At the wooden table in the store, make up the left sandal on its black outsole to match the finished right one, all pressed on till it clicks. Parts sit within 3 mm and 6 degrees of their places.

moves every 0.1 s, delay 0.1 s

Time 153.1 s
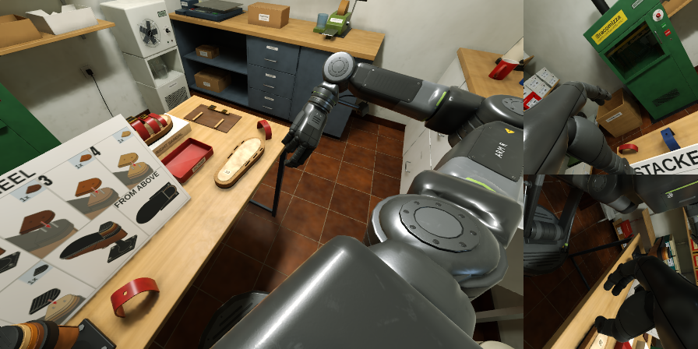C550 R522594345459591509479500402039t515520625i524573625m506574625r490540566l479539560e604550320 L361551274461591515584542466096t515512623i524394624m507394625r490460566l478461560e374544188 E462548

hold
E503500
E521499
E551496
E585494
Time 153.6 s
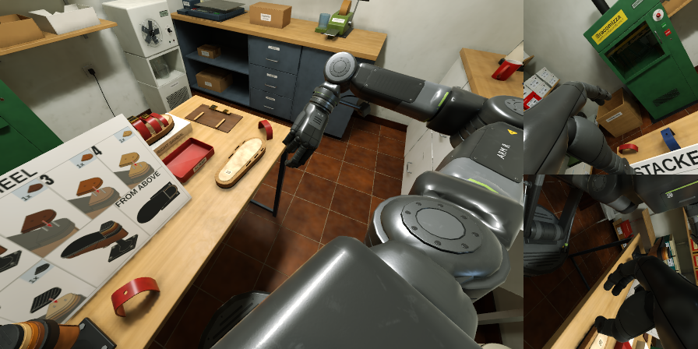C550 R527594344459591510475500403039t515520625i524573625m506574625r490540566l479539560e608550316 L363551280462591517583542463096t515512623i524394624m507394625r490460566l478461560e372544194 E465548

E608492
E615492
E601493
E570495
hold
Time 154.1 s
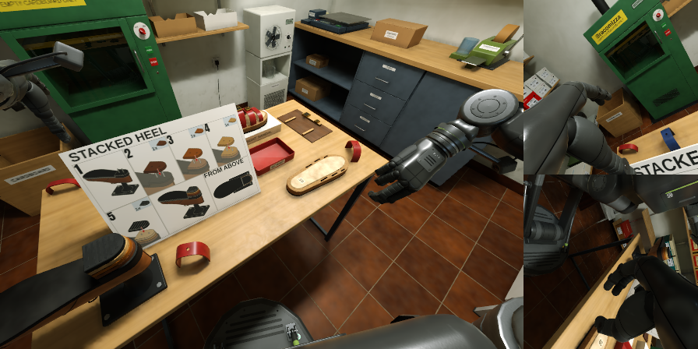C548 R581594314470591530429500429039t515520625i524573625m506574625r490540566l479539560e637551249 L407552342476591534553542426096t515512623i524394624m507394625r490460566l478461560e372545263 E495546

hold
hold
hold
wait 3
Li499500500m500503500
Li497500500m498520498
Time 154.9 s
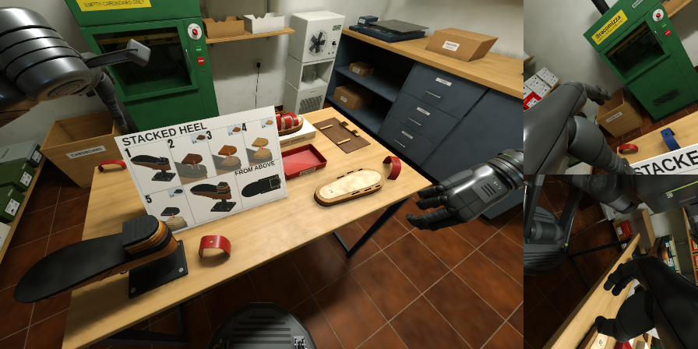C548 R588594307473591532423500436039t515520625i524573625m506574625r490540566l479539560e638551237 L417552350479591536546542422096t515512623i524394624m507394625r490460566l478461560e375545275 E500546

Li494500500m498548483
Li493500500m500556459
Lm501539454
Li497500500m502515467
hold
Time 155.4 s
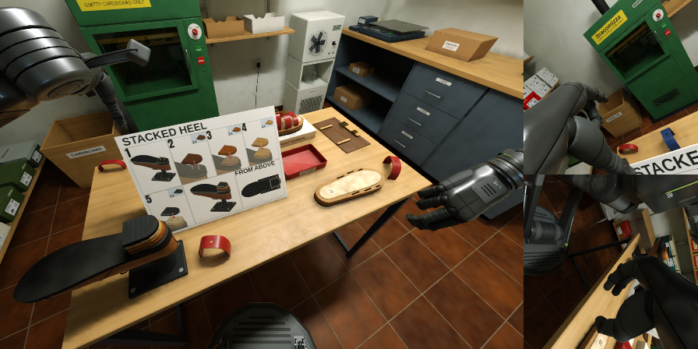C548 R588594307473591532423500436039t515520625i524573625m506574625r490540566l479539560e638551237 L417552350479591536546542422072t515512623i516394624m506456578r490460566l478461560e375545275 E500546

hold
L493502503501497498500
L486504506502493496500
L476508510503489493500
L471511512504487491500
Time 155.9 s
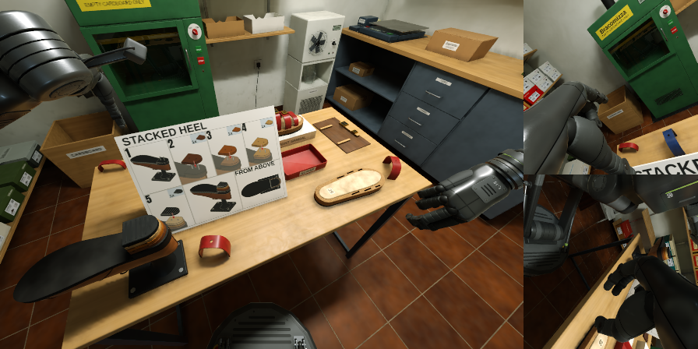C548 R588594307473591532423500436039t515520625i524573625m506574625r490540566l479539560e638551237 L413553352480591536554541427071t515512623i515395624m506456575r490460566l478461560e374546273 E500546

L466514514505485490500
L465514514506484491500
L465515514507483492500
L466516514507483493500
L466517514506482494500e500505500
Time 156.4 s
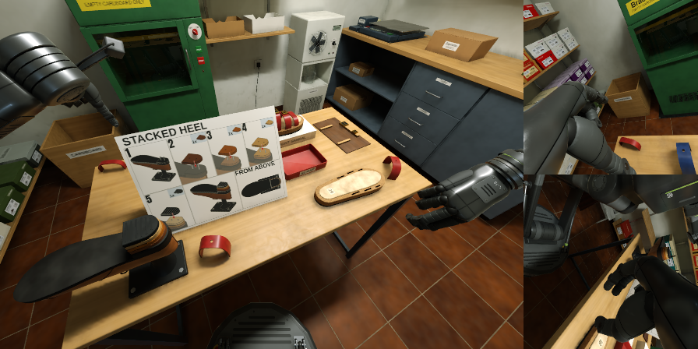C548 R588594307473591532423500436039t515520625i524573625m506574625r490540566l479539560e638551237 L396561359484590541577537449071t515512623i515395624m506456575r490460566l478461560e372551270 E500546

L467518515506482494500
L467519515505482494500
L466521515504482494500
L466521515503482493500
L466523515502483491500
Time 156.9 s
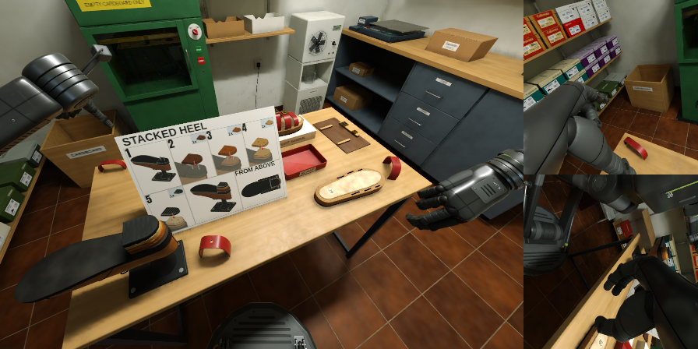C548 R588594307473591532423500436039t515520625i524573625m506574625r490540566l479539560e638551237 L379571366481589542593531478071t515512623i515395624m506456575r490460566l478461560e374555273 E500546

L466525515501483489500
L466527514501484488500
L467530514502485488500e507505510
L467533514503486488500
L469539513503486489500
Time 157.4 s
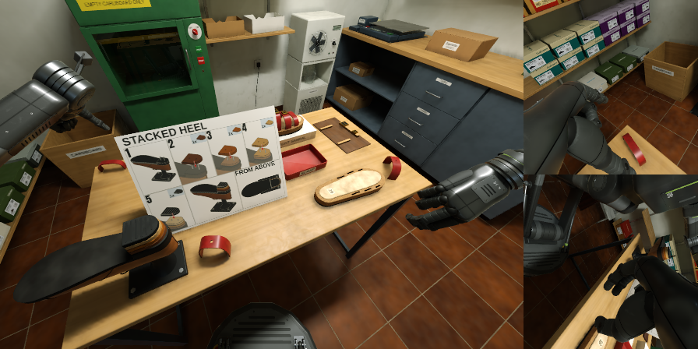C548 R588594307473591532423500436039t515520625i524573625m506574625r490540566l479539560e638551237 L363586373488591540599511505071t515512623i515395624m506456575r490460566l478461560e378558278 E500546

L473545511503488490500
L481550508502491493500
L488553504501494497500
L496553502
L499551500501499500500e505517501
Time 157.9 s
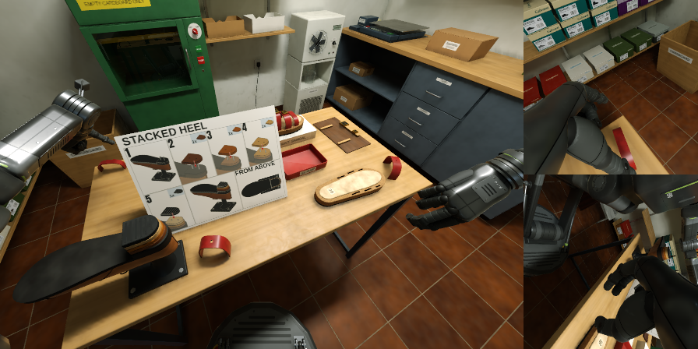C548 R588594307473591532423500436039t515520625i524573625m506574625r490540566l479539560e638551237 L354611377491591541598501519071t515512623i515395624m506456575r490460566l478461560e382567283 E500546

L501540499
L500527499
L500514499
hold
hold
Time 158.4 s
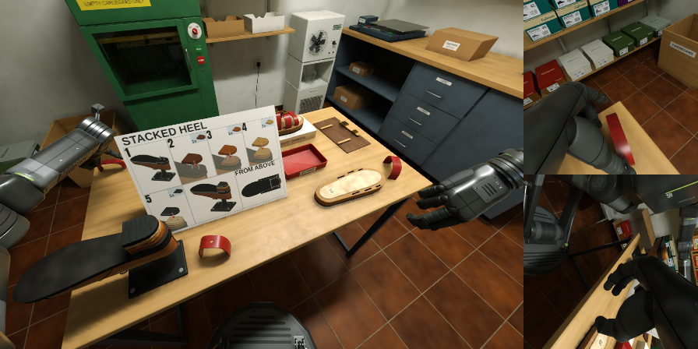C548 R588594307473591532423500436039t515520625i524573625m506574625r490540566l479539560e638551237 L354623377491590542598500520071t515512623i515395624m506456575r490460566l478461560e384571283 E500546

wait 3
L500499500
hold
hold
L500507500
L501516501499500500500
L501521500
L500518500
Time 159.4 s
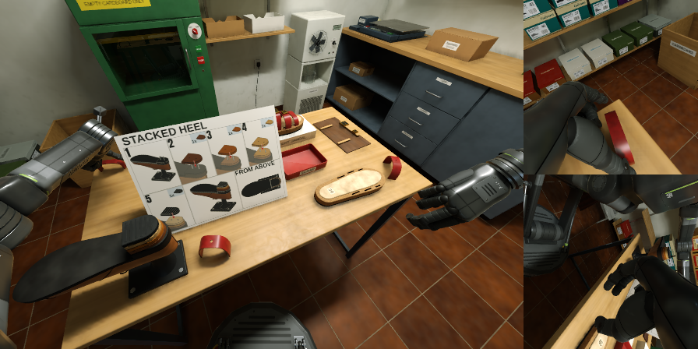C548 R588594307473591532423500436039t515520625i524573625m506574625r490540566l479539560e638551237 L354627377492591541598500519071t515512623i515395624m506456575r490460566l478461560e386573284 E500546

L499511499
hold
hold
hold
Lt500495501i500505501
Lt500489501i500511501
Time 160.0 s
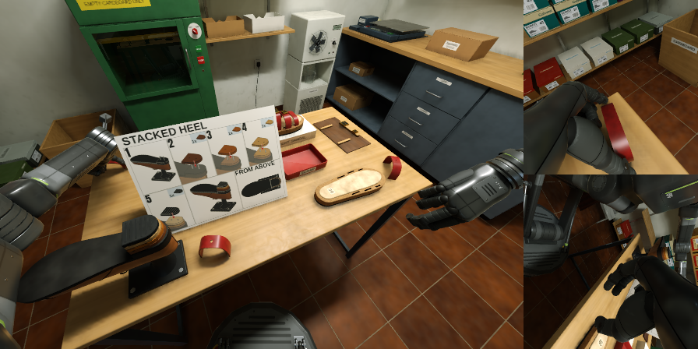C548 R588594307473591532423500436039t515520625i524573625m506574625r490540566l479539560e638551237 L354631377491591541598501519071t515512623i515396624m506456575r490460566l478461560e386575284 E500546

Lt500489501i500511501
Lt500494500
Lt500495501i500502501m500500499
L500500499t500485503i500512503m500500497r500499498l501499498
Lt501475502i501522503r500500497
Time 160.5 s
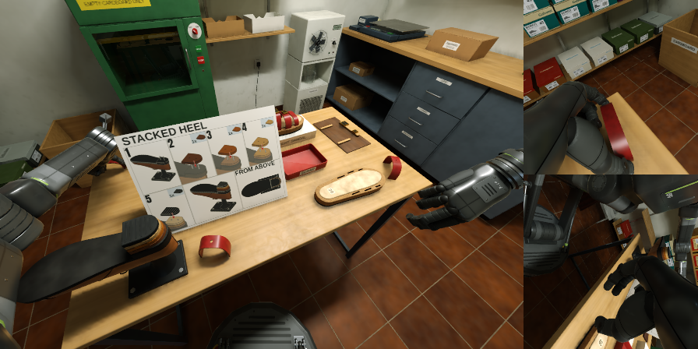C548 R588594307473591532423500436039t515520625i524573625m506574625r490540566l479539560e638551237 L354631377491591541598501519059t515504624i515403626m506456574r490460566l478461560e386575284 E500546

Lt501475501i501526502m500500497l501499497
L500498499m500500497r500500497
L500496500m500500497r500500497l501500498
L500492500m500500497l500500498
L500489500m500500497r500500497l500500498
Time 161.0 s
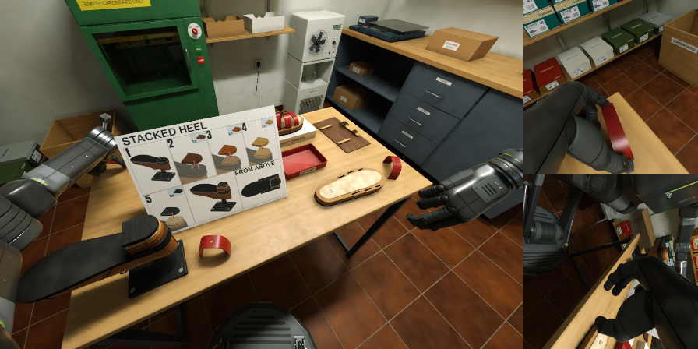C548 R588594307473591532423500436039t515520625i524573625m506574625r490540566l479539560e638551237 L354631377491591541598501519057t515502625i515405626m507456569r490460561l479460556e386574284 E500546

L500487499
L500486499m500500497r500499497l500499498
L500489500
Lt500476501m500500497r500499498l500499498
hold
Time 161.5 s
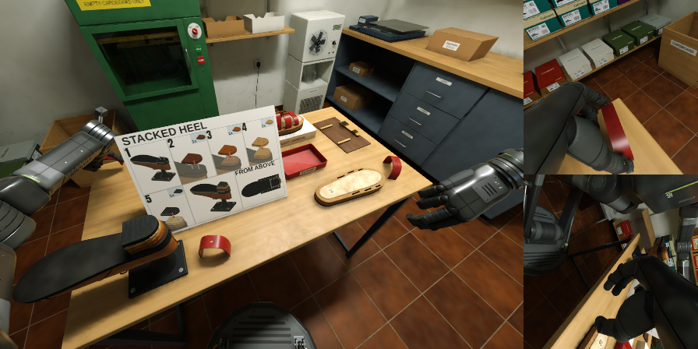C548 R588594307473591532423500436039t515520625i524573625m506574625r490540566l479539560e638551237 L354625377491591541598501519057t515502625i515405626m507456565r490459558l478459553e385572284 E500546

hold
L499489499m500499499r500499499l500499499
L499478499
L500462499e493483497
L501453499e493479498
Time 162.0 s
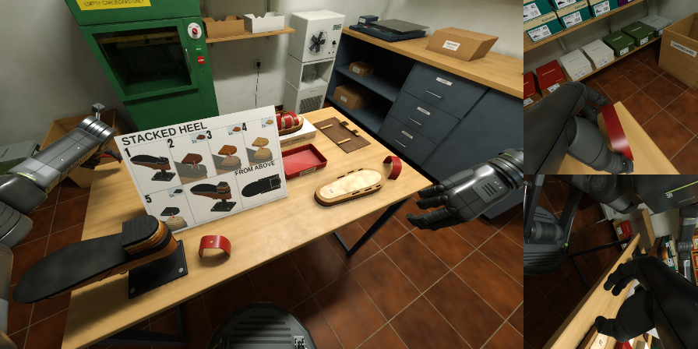C548 R588594307473591532423500436039t515520625i524573625m506574625r490540566l479539560e638551237 L354620377491591541598501520057t515502625i515405627m507455563r490458556l478458551e383569283 E500546

L500446500
L499446500
L500444500
L500445499
L500445499
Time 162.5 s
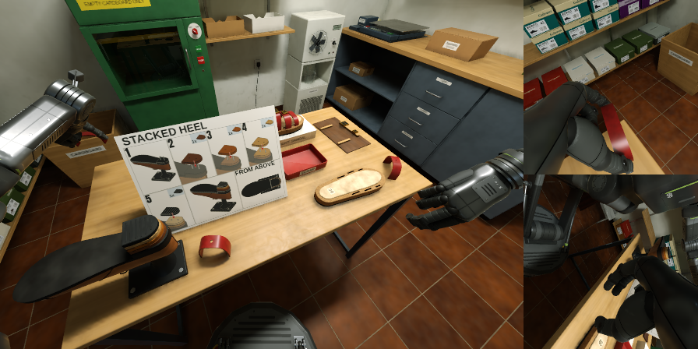C548 R588594307473591532423500436039t515520625i524573625m506574625r490540566l479539560e638551237 L354594377491591541598500520057t515502625i515405627m507455563r490458556l478458551e382559284 E500546

L500445500e504476506
L500446500e505475505
L500450500
L500461499500500500500
L500472500
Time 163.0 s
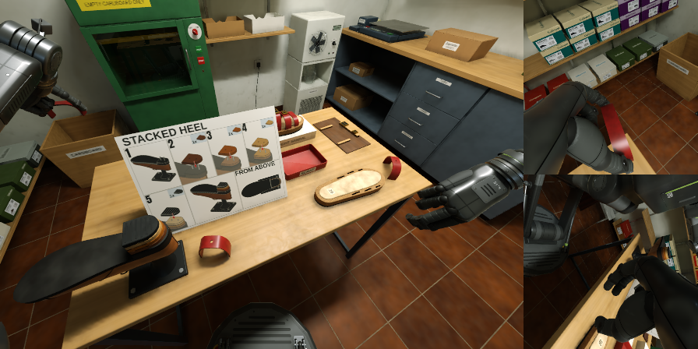C548 R588594307473591532423500436039t515520625i524573625m506574625r490540566l479539560e638551237 L354568377492591541598500519057t515502625i515405627m507455563r490458556l478458551e384549287 E500546

L499485499
hold
hold
hold
hold
hold
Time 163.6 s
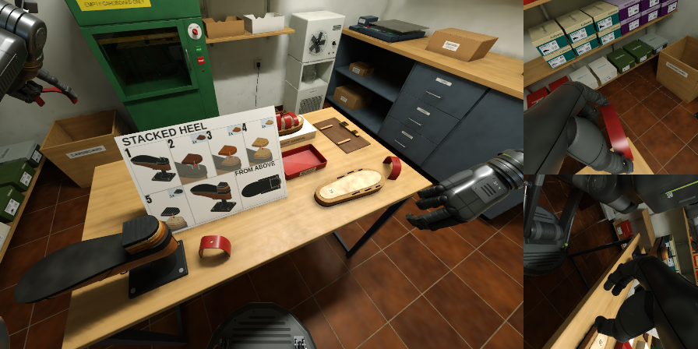C548 R588594307473591532423500436039t515520625i524573625m506574625r490540566l479539560e638551237 L354563377492591541598500519057t515502625i515405627m507455563r490458556l478458551e385547288 E500546

B500498501
B501493505
B501486511
L503498500 B502478517
B503470522
B504463527
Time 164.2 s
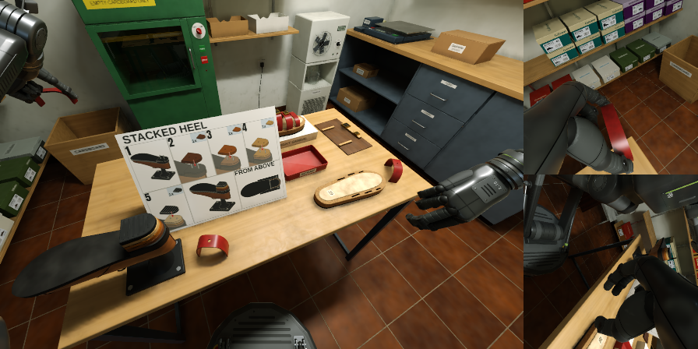C548 R589594307473591532423500436039t515520625i524573625m506574625r490540566l479539560e641551238 L355564377492591541598500519057t515502625i515405627m507455563r490458556l478458551e388547287 E500546

B505456532
B506451537
B507447541
B507442544
B508438547
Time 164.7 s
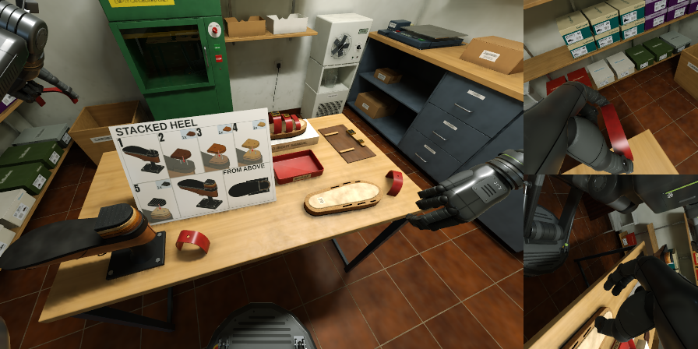C548 R588594307473591532423500436039t515520625i524573625m506574625r490540566l479539560e642551240 L354563377492591541598500519057t515502625i515405627m507455563r490458556l478458551e388547286 E500546

B508435549
B509433550
B509431552
B509432552
B509432551
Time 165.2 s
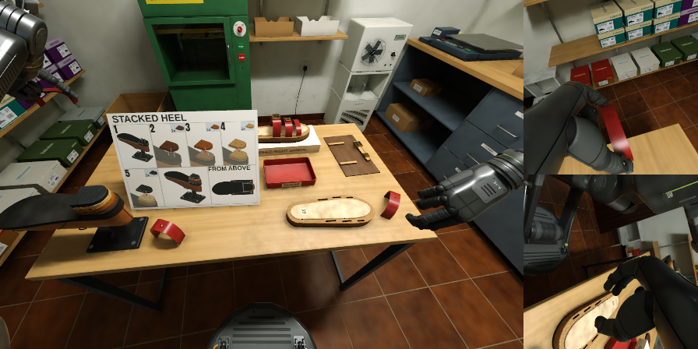C548 R588594307473591532423500436039t515520625i524573625m506574625r490540566l479539560e642551240 L354563377492591541598500519057t515502625i515405627m507455563r490458556l478458551e388547286 E500546

B509434550
B508436548
B508439546
B507444543
B506449539
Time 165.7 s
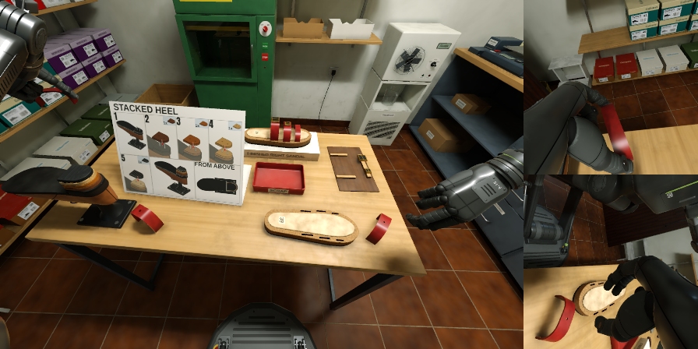C548 R588594307473591532423500436039t515520625i524573625m506574625r490540566l479539560e640551240 L354563377491591541598501519057t515502625i515405627m507455563r490458556l478458551e386547286 E500546

B505453535
B505459530
B504467525
Lt502476501i501525501r499499499 B503474520
B502481514
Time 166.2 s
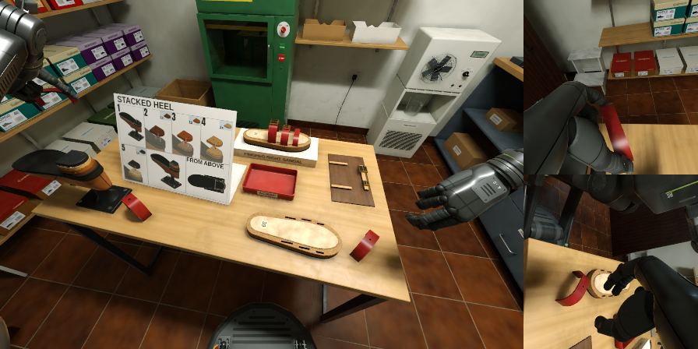C548 R588595307472591532423499436039t515520625i524573625m506574625r490540566l479539560e638551238 L354563377491591541598501519057t515502625i515405627m507455563r490458556l478458551e385547287 E500546

B501489509
hold
hold
hold
hold
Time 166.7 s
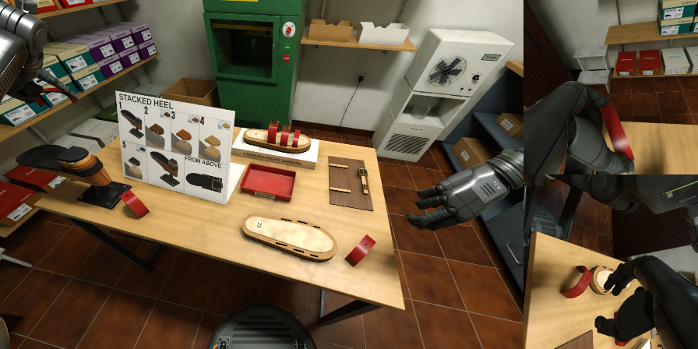C548 R588594307473591532423500436039t515520625i524573625m506574625r490540566l479539560e638551237 L354563377492591541598500519057t516502625i515405627m507455563r490457556l478458551e385547288 E500546

hold
L511498495500503500500
L522499490500507500500
L535499483500512500500
L545499480500515500500
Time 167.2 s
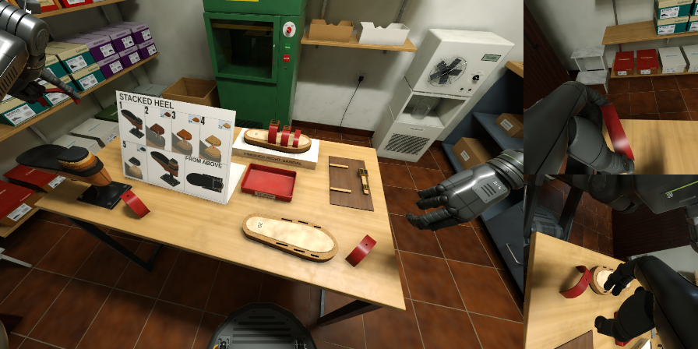C548 R588594307473591532423500436039t515520625i524573625m506574625r490540566l479539560e638551237 L360563375494591542599501513057t516502625i515405627m507455563r490457556l478458551e381549283 E500546

L552499477500517500500t499475501
L554500477500518500500e486504481
L554501477500518500500
L553501478499518499500
L554502478499518499500
